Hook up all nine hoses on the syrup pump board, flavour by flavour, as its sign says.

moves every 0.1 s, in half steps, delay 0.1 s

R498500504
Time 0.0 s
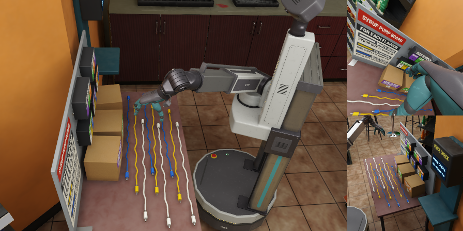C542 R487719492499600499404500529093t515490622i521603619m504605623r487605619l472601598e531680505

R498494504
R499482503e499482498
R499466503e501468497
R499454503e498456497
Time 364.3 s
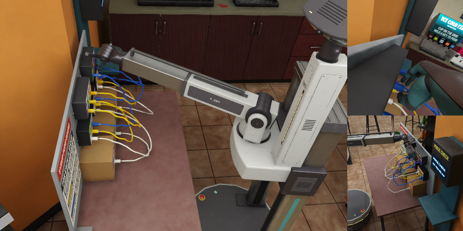C542 R413740612470595513498486599025t515528622i524567623m506567623r492531577l482532568e455702569

Rt500501500
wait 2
R508488497
R520472495
R544458487497500499500
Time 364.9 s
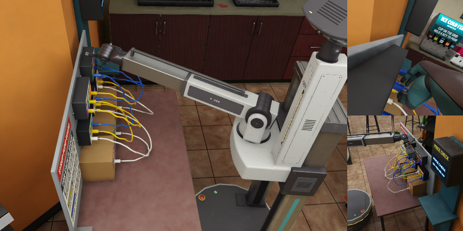C542 R414739612470595513498486599024t515528622i524567623m506567623r492531579l482532570e456701569

R569450478496500500500
R586456472496500500500
R594464470494500499500
R598474465493500497500
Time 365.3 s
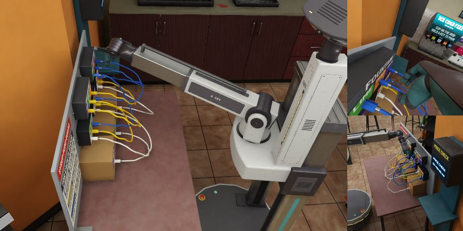C542 R428730607470595511498488599024t515528622i524567623m506567623r492531579l482532570e469692565

R600482464493500500500
R598488465493500500500
R600494464493500497500
R599500462493500497500
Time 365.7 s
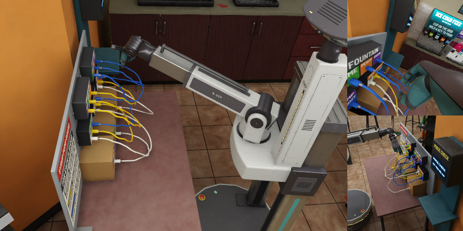C542 R452725598470595506498493600024t515528622i524567623m506567623r492531579l482532570e496687558

R598504460493500500500
R598506460493500500500
R590508463493500497500
R565508472
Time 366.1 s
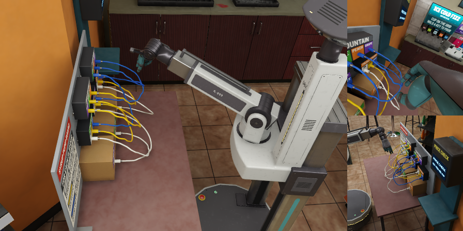C542 R474726590470595502498498600024t515528622i524567623m506567623r492531579l482532570e517688551

R541506482496500498500
R516504492
hold
hold
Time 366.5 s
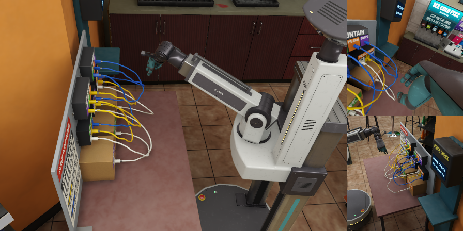C542 R482727586471596500498500600024t515528622i524567623m506567623r492531579l482532570e522689549

hold
hold
hold
hold
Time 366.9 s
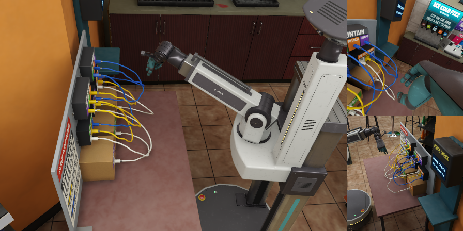C542 R482727586471596500498500600024t515528622i524567623m506567623r492531579l482532570e522689549

hold
hold
hold
hold
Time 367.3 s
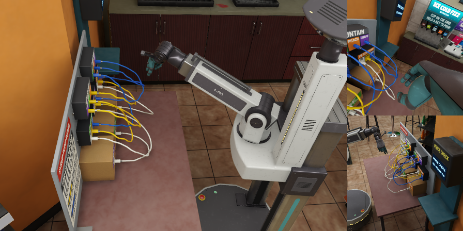C542 R482727586471596500498500600024t515528622i524567623m506567623r492531579l482532570e522689549

done
